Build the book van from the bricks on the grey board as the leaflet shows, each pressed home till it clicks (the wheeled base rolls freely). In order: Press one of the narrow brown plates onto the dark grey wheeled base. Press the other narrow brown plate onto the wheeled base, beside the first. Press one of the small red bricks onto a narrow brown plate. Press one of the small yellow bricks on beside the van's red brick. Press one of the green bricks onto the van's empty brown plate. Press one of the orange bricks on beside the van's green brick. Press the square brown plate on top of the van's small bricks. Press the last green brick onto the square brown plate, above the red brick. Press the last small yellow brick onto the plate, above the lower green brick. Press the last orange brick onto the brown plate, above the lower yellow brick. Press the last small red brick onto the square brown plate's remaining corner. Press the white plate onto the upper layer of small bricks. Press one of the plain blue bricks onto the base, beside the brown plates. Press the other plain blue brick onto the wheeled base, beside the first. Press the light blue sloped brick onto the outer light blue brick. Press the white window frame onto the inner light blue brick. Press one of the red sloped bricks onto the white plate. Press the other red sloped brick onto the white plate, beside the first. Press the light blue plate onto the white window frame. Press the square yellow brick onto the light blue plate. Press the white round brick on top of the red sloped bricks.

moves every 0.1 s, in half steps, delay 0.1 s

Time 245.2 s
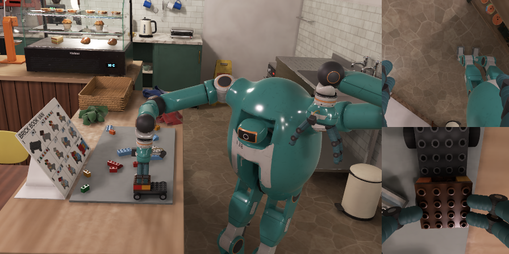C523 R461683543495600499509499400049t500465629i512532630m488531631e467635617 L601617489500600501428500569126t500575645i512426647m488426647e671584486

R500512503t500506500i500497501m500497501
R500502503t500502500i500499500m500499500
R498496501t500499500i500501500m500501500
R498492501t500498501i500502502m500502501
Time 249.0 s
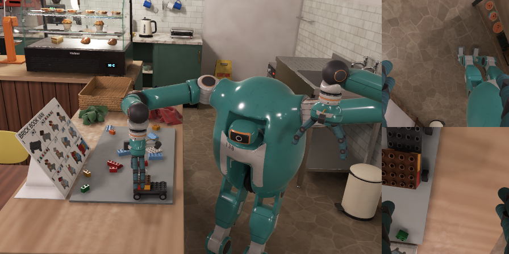C523 R458665522495600499527500404126t500425646i512574646m488574646e449623594 L606617493500600501417500555126t500575645i512426647m488426647e675584503

hold
R483494508500496500500t500503500i500496500m500496500
R460492517500488500500t500512500i500488500m500488500
R434504529502476499500i500488500m500488500
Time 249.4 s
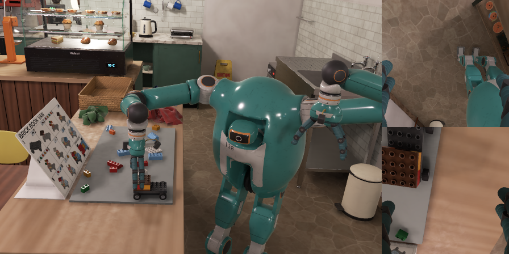C523 R457664522495600499528500404126t500426646i512573647m488573647e448622595 L605617493500600501417500555126t500575645i512426647m488426647e675584503

R414518540502466499500t500510500i500489500m500489500
R398528545500452497500t500507500i500489500m500489500
R389534546502442499500t500506500i500489500m500488500
R387540548502438499500t500505499i500489500m500489500
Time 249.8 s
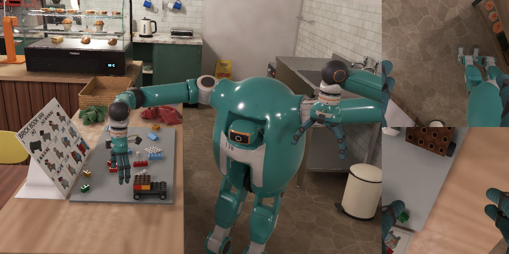C523 R436668532498600498556500417098t500441646i512555647m488555647e445622606 L605617493500600501417500555126t500575645i512426647m488426647e675584503

R390542548503440500500t500506499i500489500m500488500
R401538542503452500500t500508500i500488500m500488500
R419534536503464500500t500509500i500488500m500488500
R443524524501478502500t500509500i500488500m500488500
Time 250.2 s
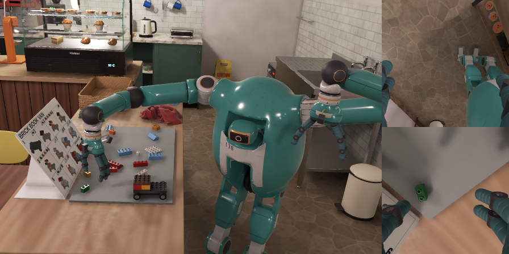C523 R413677542501600500584499445075t500449646i512541647m488541647e445624609 L605617493500600501417500555126t500575645i512426647m488426647e675584503

R464516516500488503500t500509500i500488500m500488500
R482508506t500509500i500488500m500488500
R494502502t500510500i500489500m500495500
Rt500512500i500494500m500494500
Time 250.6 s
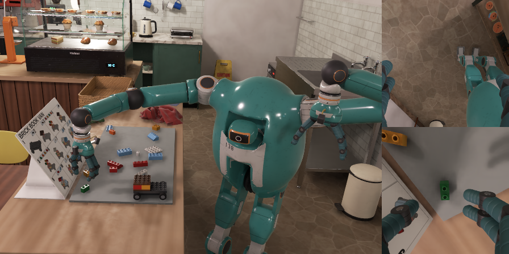C523 R406680545500600500588500453050t500460646i512527647m488527647e445624609 L605617493500600501417500555126t500575645i512426647m488426647e675584503

R500498500500500500500t500512500i500496500m500496500
R500500500t500512500
Rt500506498i500494498m500493498
R500504500t500504500i500500499m500499500
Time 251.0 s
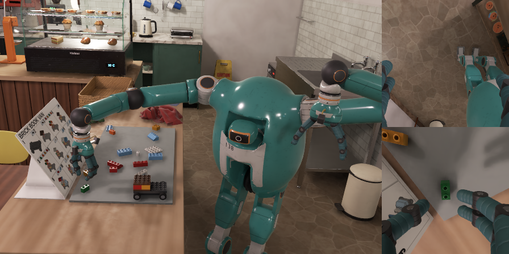C523 R406680545500600500588500453031t500474646i512522647m488523647e445624609 L605617493500600501417500555126t500575645i512426647m488426647e675584503

R500526497t500502500i500501500
R500548497
R500552500
R500542500
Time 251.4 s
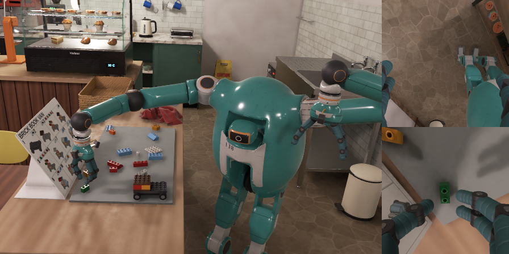C523 R406687545500600500588500453028t500477645i512521646m488521647e446628608 L605617493500600501417500555126t500575645i512426647m488426647e675584503

R500528500
R500518500
hold
R500502500
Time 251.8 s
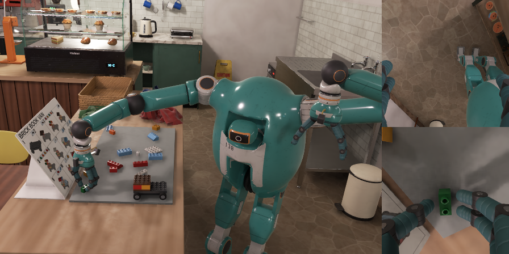C523 R406693545500600500588500453028t500477645i512522646m488522647e446630607 L605617493500600501417500555126t500575645i512426647m488426647e675584503

hold
hold
Rt500505500i500495500m500495500
hold
Rt500505500m500495500
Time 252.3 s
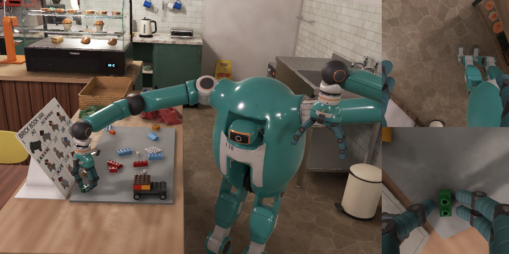C523 R406693545500600500588500453021t500480645i512518646m488518647e446630608 L605617493500600501417500555126t500575645i512426647m488426647e675584503

Rt500505500i500495500m500495500
Rt500505500m500495500
Rt500505500i500495500m500495500
Rt500501500i500499500m500499500
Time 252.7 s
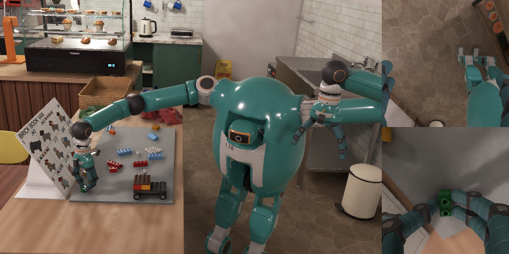C523 R406693545500600500588500453013t500485646i512515647m488514647e446630608 L605617493500600501417500555126t500575645i512426647m488426647e675584503

Rt500507497i500495498m500494497
Rt500515493i500490495m500489495
Rt500519491i500486494m500485494
R502494499t500518491m500486494
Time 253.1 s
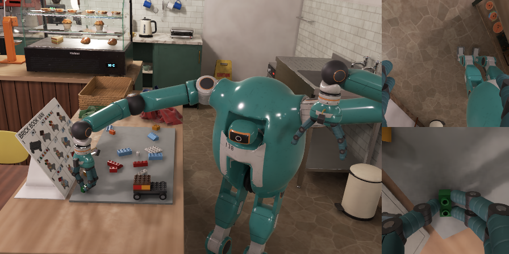C523 R406693545500600500588500453010t500486645i512514646m488513646e446630608 L605617493500600501417500555126t500575645i512426647m488426647e675584503

R503484500i500486495m500485494e497486502
R514472499500506500500
R533464497500516500500
R556460494500530497500
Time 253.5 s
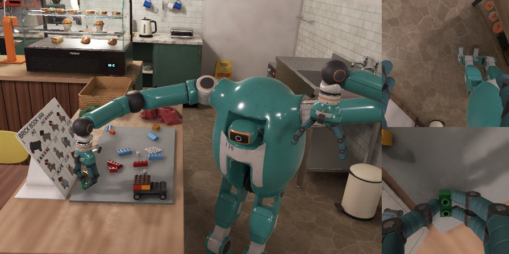C523 R410687544499600500585500448010t500486645i512514646m488513646e445627610 L605617493500600501417500555126t500575645i512426647m488426647e675584503

R578458489500544497500
R594460487500556497500
R604462487500568497500
R609464486499572498500
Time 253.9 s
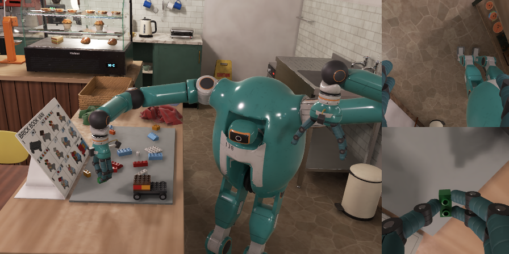C523 R426679542500600500563500422010t500486645i512514646m488513646e444625614 L605617493500600501417500555126t500575645i512426647m488426647e675584503

R609468486500572497500e499494493
R601476487500562497500
R590484488500548497500
R569494491500532497500
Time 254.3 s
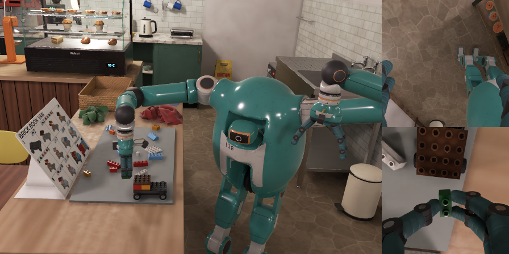C523 R451672538500600500515500401010t500486645i512514646m488513646e444625612 L605617493500600501417500555126t500575645i512426647m488426647e675584503

R545506493502518499500
R525510496502508499500
hold
R500500500499502498500
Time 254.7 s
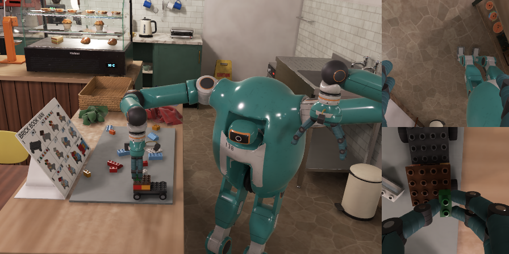C523 R458674537500600500507500400010t500486645i512514646m488513646e445626610 L605617493500600501417500555126t500575645i512426647m488426647e675584503

hold
R500500500500500500500
R500504500497498500500
R499508498493498501500
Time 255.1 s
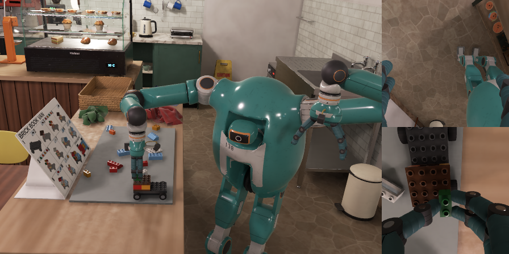C523 R458674537500600499507499400010t500486645i512514646m488513646e445627610 L605617493500600501417500555126t500575645i512426647m488426647e675584503

R497510500493498501500
R499510498
R500508500
R500508500
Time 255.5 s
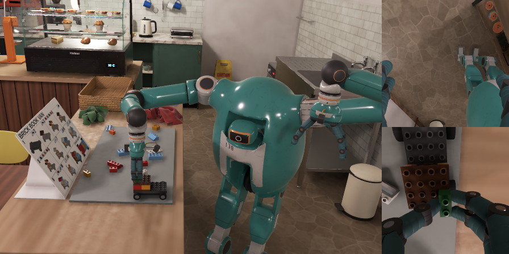C523 R458676537500600496507496400010t500486645i512514646m488513646e445628612 L605617493500600501417500555126t500575645i512426647m488426647e675584503

R500508500
R500510500
R500514500
R500514500i500485494
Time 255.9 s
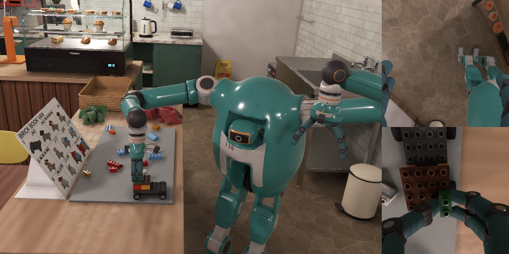C523 R457677537500600496507496400010t500487645i512514646m488513646e445628612 L605617493500600501417500555126t500575645i512426647m488426647e675584503

R500512500
hold
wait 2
R500506500t500509497i500493498m500493498
R500500500t500501500i500500501m500500501
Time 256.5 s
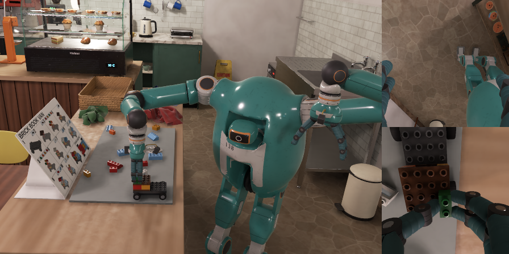C523 R457677537500600496507496400010t500486645i512513646m488513646e445628612 L605617493500600501417500555126t500575645i512426647m488426647e675584503

R500496500t500499500i500501500m500501500
R500492500t500498499i500502499m500502499
R497476502t500497499i500503499m500503499
R488460507500504500500t500494500i500507500m500507500
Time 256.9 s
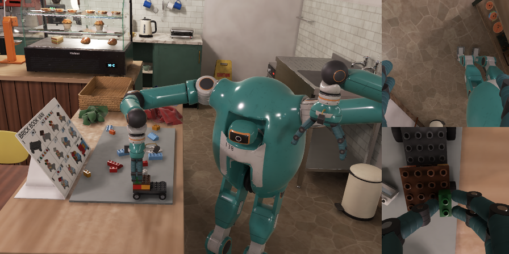C523 R457674537500600496507496400016t500483644i512516646m488516646e445627612 L605617493500600501417500555126t500575645i512426647m488426647e675584503

R459466525500512500500
R425482544502522499500t500496501
R403498558502534499500
R394506566503544500500
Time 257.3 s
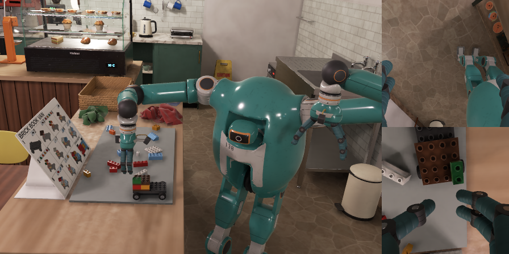C523 R443670546500600496491496400027t500478645i512522647m488522647e443623622 L605617493500600501417500555126t500575645i512426647m488426647e675584503

R392512567504550499500t500499500
R393516564504552499500e501482543
R391522565503552500500
R393524564503548500500
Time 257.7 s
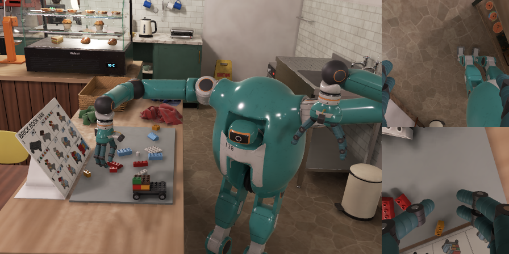C523 R419673561500600499453499412028t500477645i512522647m488522647e443619632 L605617493500600501417500555126t500575645i512426647m488426647e675584502

R405524557502538499500
R423526545500526500500
R448526531501516502500
R471522518501508502500
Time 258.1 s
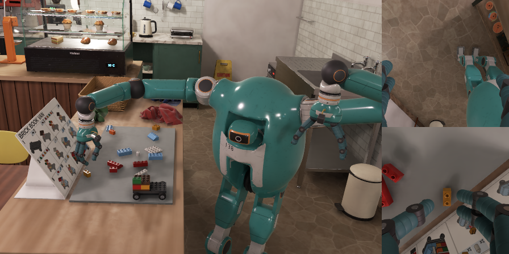C523 R402678571501600500435500424028t500477645i512522647m488522647e444621633 L605617493500600501417500555126t500575645i512426647m488426647e675584503

R488514507
hold
hold
hold
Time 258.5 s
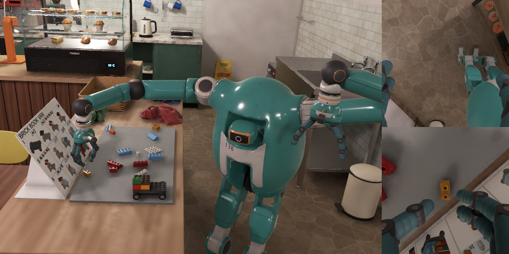C523 R400680572500600500434500425028t500477645i512522647m488522647e444621633 L605617493500600501417500555126t500575645i512426647m488426647e675584503

hold
R500524500500504500500
R500548500500506500500
R500552500
R500540500
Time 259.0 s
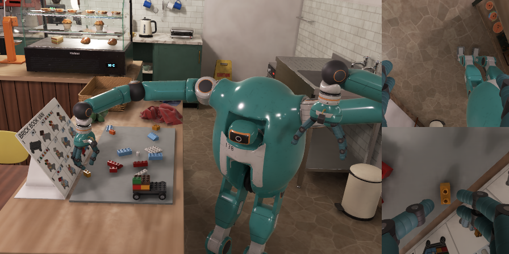C523 R400687572501600500432500426028t500477645i512522647m488522647e444625632 L605617493500600501417500555126t500575645i512426647m488426647e675584502

R500528500
R500518500
R500508500
hold
